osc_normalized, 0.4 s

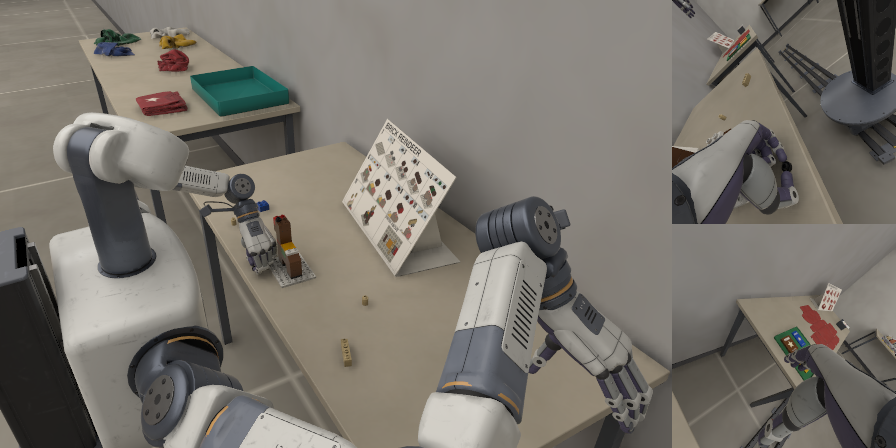R 498 -439 328, 0 0 -100, 42 -91 0, 96, tips 15 -12 123, 21 106 124, 4 106 125, -13 107 122, -28 104 102. L 368 418 0, 0 0 -100, -3 100 0, 9, tips 17 -26 106, 19 -55 108, 6 -44 74, -10 -40 66, -22 -39 59. Base. Camera 25 -700 853, 39 75 -53, 88 -48 -2

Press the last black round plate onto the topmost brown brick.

[0.000, 0.000, 0.000, 0.000, 0.000, 0.000, -1.00, 0.000, 0.000, 0.000, 0.000, 0.000, 0.000, 0.000, 0.000, 0.000, 0.000, 0.000, 0.000, 0.000, 0.000, 0.000, 0.000, 0.000, 0.000, 0.000, 0.000, 0.000, 0.95, 0.001, -0.033, 0.000, -0.002, 0.013, -0.005, -0.006, 0.000, -0.001, 0.000, 0.006, -0.001, 0.005, 0.001, 0.000, 0.000, 0.000, 0.000]
